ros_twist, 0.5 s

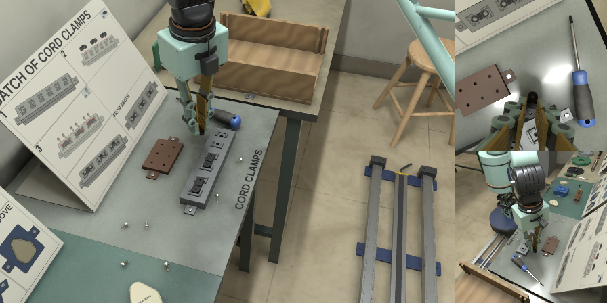R 678 -665 64, 1 -1 -100, -55 -83 0, 16. Camera 394 28 726, 21 -67 -71, -96 -29 0

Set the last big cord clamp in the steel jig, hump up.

twist: {linear: {x: -0.083, y: 0.009, z: 0.015}, angular: {x: 0.00, y: 0.00, z: -1.58}}
gripper: {position: 0.000}
